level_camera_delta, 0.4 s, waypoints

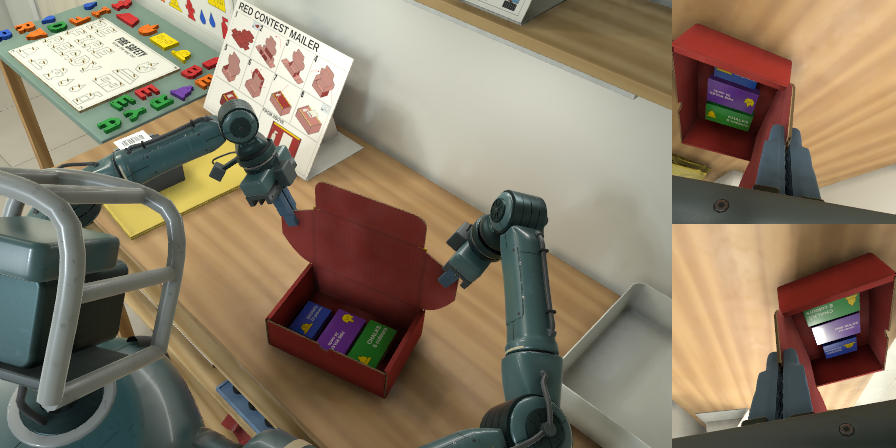R 185 810 724, -33 91 25, -60 1 -80, 2. L -78 811 869, 40 91 -14, 34 0 94, 2. Base. Camera 997, 0 69 72, 100 0 0

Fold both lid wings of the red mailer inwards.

R484500488501551501498 L498501479499449501498 B500500500
